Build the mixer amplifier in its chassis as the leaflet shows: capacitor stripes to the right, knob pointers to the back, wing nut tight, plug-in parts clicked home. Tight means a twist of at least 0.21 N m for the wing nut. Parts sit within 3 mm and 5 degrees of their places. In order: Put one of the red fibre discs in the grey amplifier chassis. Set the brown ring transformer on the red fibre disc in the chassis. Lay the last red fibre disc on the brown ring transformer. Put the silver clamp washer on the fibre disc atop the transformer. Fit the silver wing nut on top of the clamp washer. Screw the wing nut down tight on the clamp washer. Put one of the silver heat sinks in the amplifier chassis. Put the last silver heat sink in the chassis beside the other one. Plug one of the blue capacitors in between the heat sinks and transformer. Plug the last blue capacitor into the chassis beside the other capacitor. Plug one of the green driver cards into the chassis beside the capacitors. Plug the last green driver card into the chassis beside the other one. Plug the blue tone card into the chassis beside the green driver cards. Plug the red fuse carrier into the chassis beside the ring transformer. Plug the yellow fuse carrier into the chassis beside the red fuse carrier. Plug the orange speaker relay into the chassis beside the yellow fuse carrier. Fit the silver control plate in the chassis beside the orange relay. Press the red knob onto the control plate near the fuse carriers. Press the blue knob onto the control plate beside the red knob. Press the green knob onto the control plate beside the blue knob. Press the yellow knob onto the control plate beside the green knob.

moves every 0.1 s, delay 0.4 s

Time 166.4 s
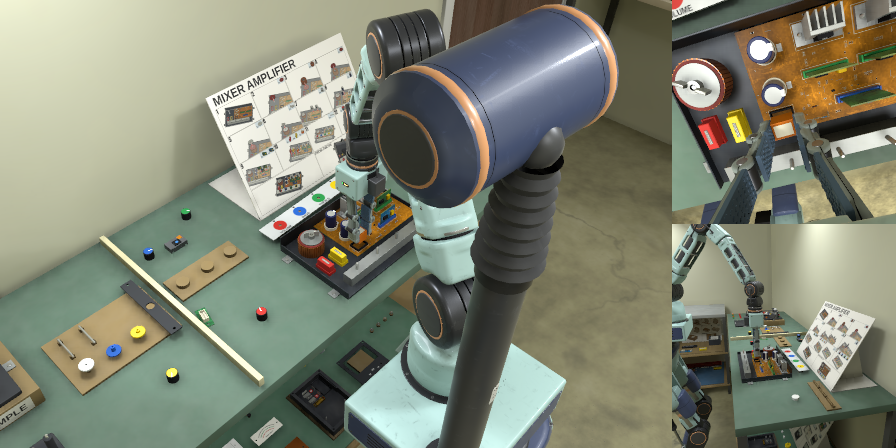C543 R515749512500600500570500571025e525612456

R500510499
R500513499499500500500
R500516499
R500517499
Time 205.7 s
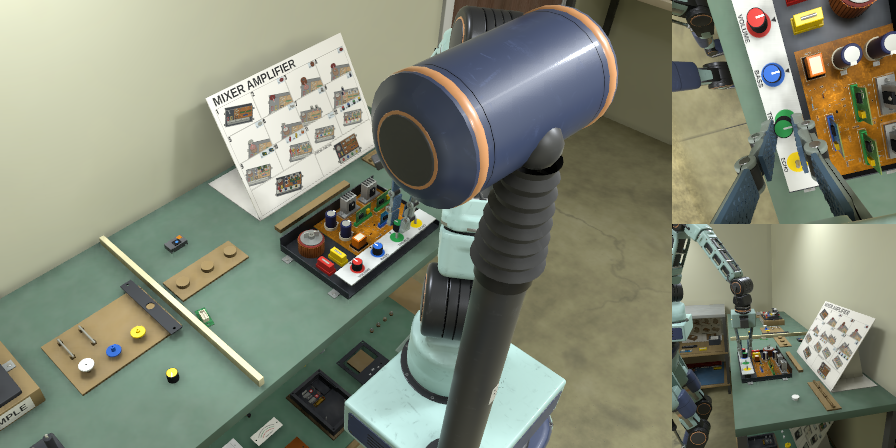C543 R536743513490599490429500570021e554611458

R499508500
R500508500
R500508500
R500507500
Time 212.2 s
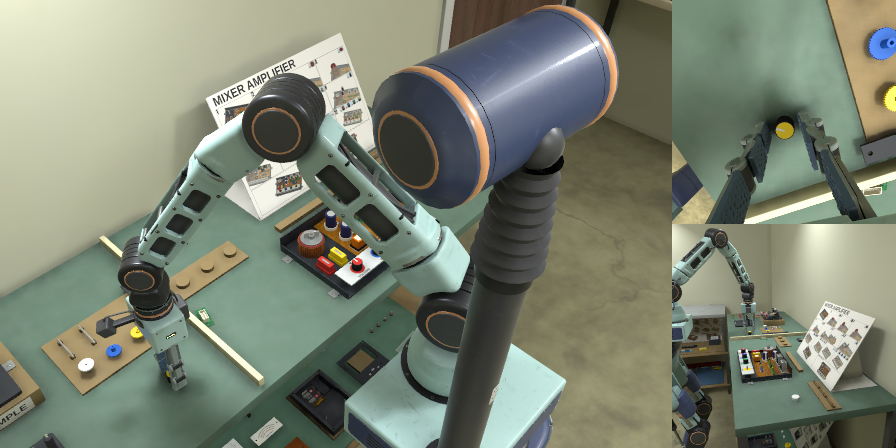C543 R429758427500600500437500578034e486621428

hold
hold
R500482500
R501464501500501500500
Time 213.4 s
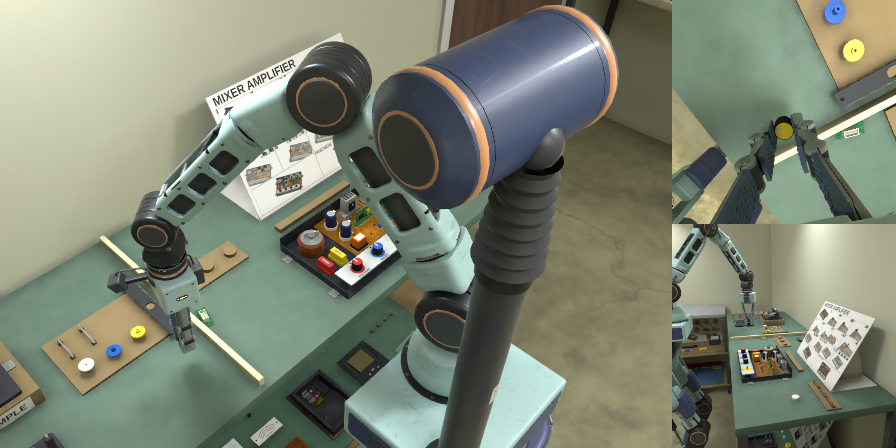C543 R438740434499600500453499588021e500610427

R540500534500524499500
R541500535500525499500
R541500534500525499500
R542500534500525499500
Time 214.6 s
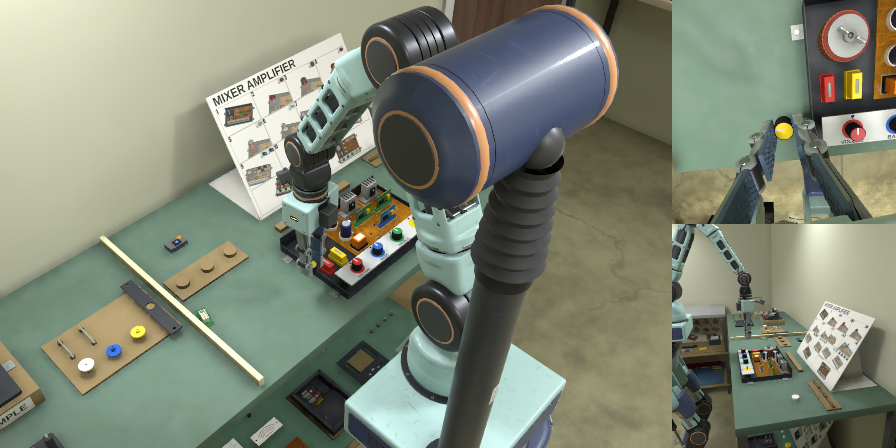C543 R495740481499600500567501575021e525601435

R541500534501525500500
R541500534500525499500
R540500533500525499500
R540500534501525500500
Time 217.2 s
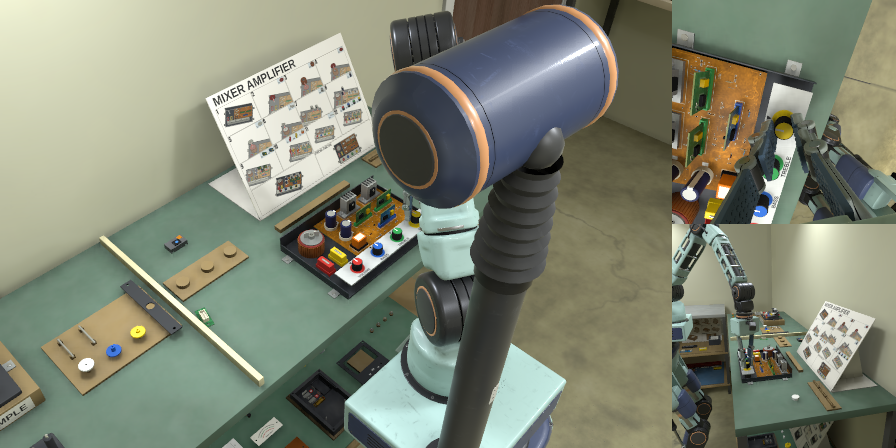C543 R547748524500600500597500475021e533616464

hold
hold
R500504500
R500499500
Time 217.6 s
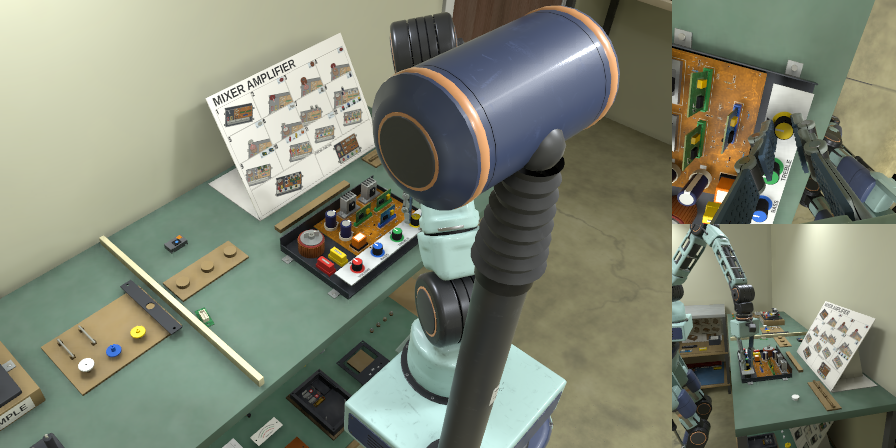C543 R547750524500600501597500476021e533617465

R500498500
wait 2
R500498500500500500510
R500498500500500500505
hold
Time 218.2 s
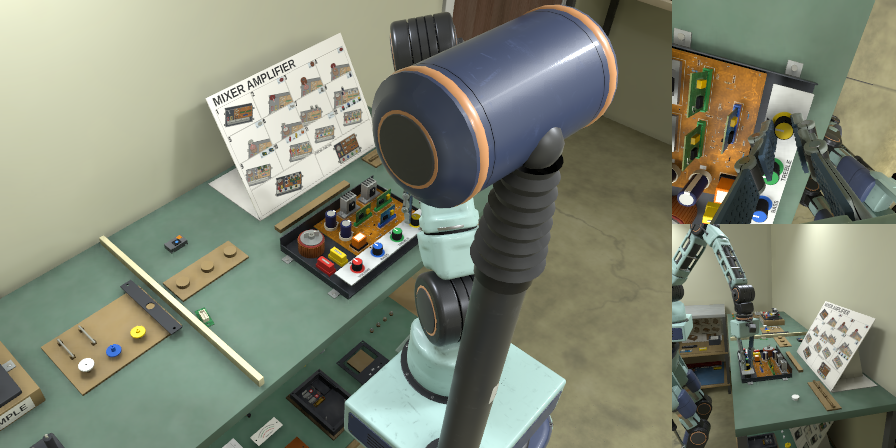C543 R547750524500600500597500476021e533617464

hold
hold
hold
R500486499
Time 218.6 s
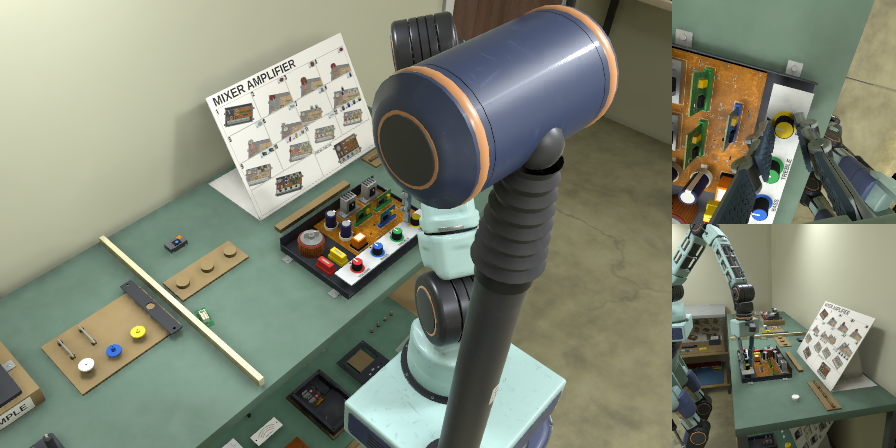C543 R547749524500600500597500476026e533617464

R501471499
R502461498
R504459495499500500534
R509457492
R511458490
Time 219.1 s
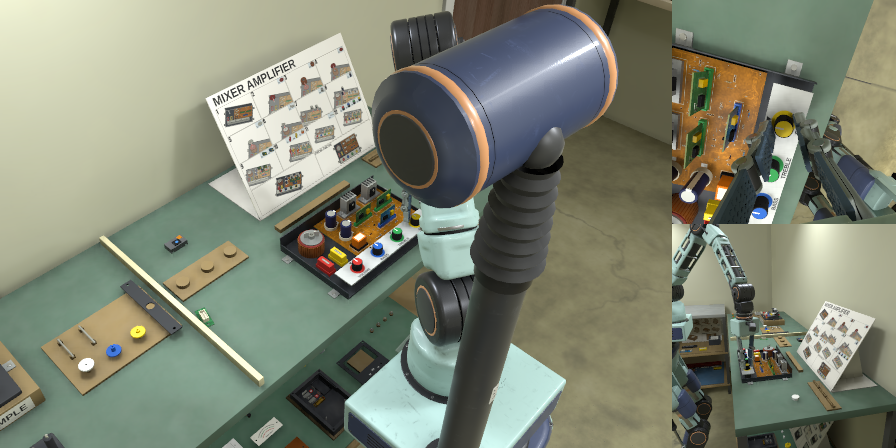C543 R547747524500600500597500476026e533615463

R510464491
R507473493
R504485496
hold
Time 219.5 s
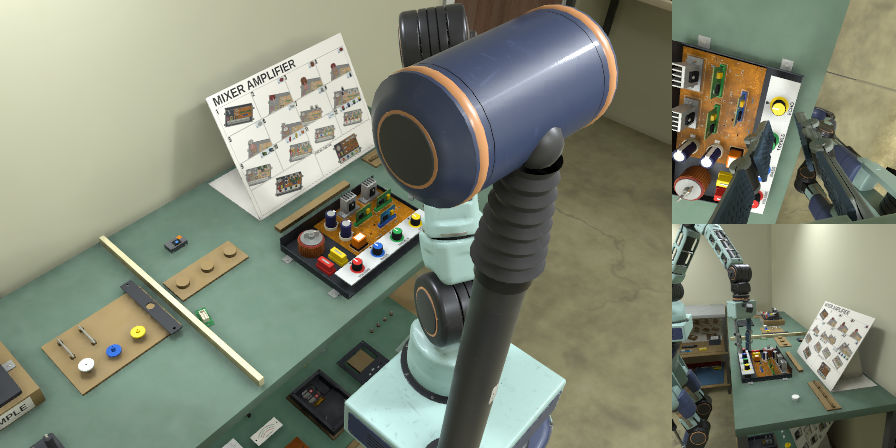C543 R549729522500600500597500476034e535608452

hold
hold
hold
hold
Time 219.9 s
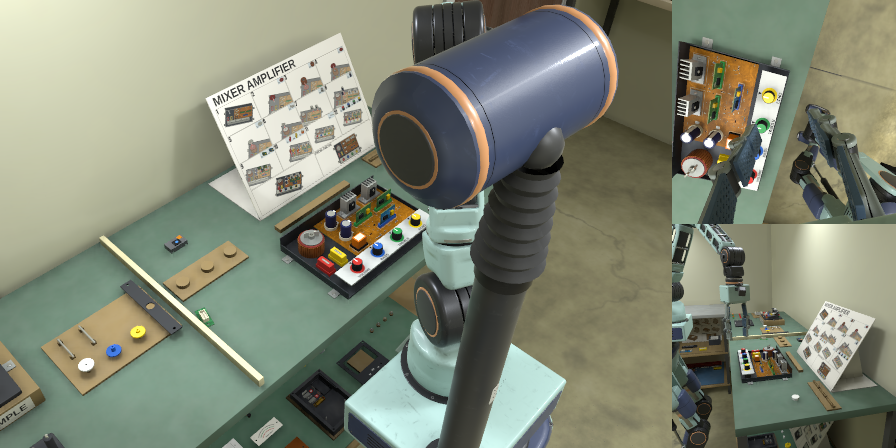C543 R552717519500600500597500476060e538603444

hold
hold
hold
hold
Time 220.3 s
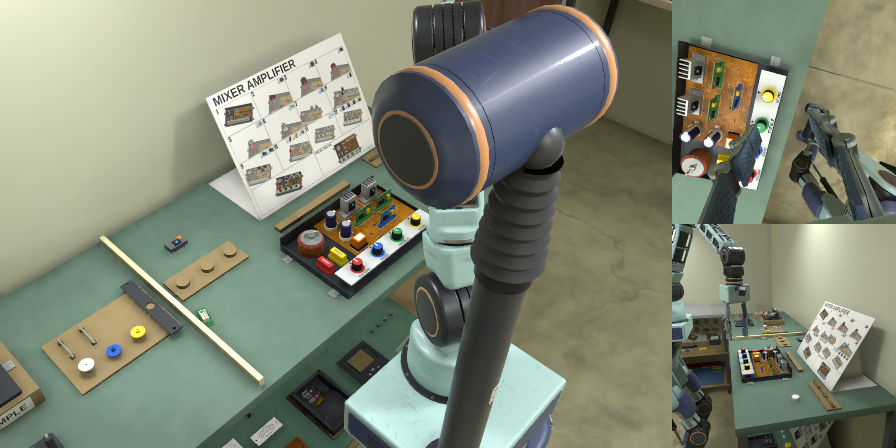C543 R552717519500600500597500476060e538603445

hold
hold
hold
hold
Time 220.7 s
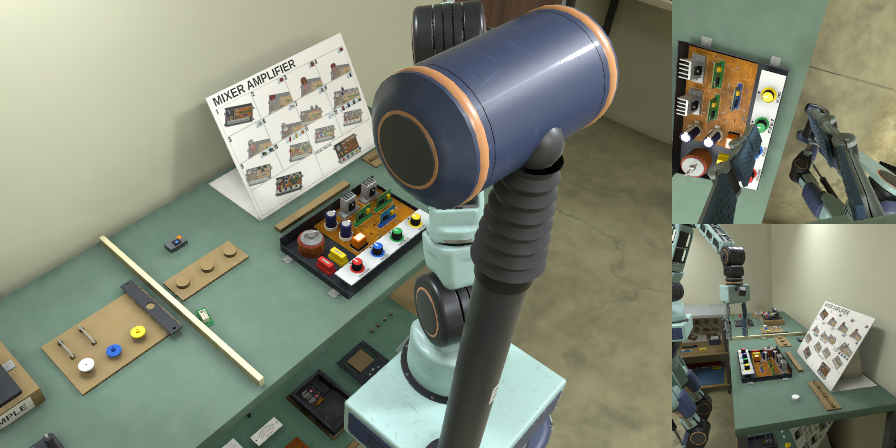C543 R552717519500600500597500476060e538603445

hold
hold
hold
hold
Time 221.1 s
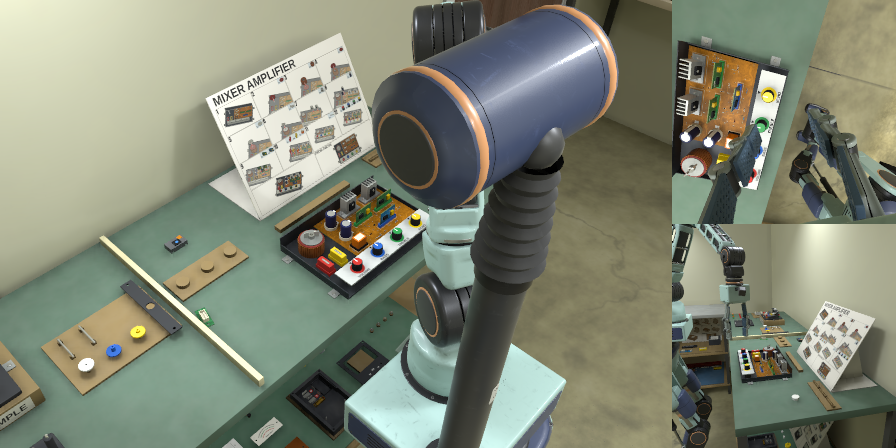C543 R552717519500600500597500476060e538603445

done
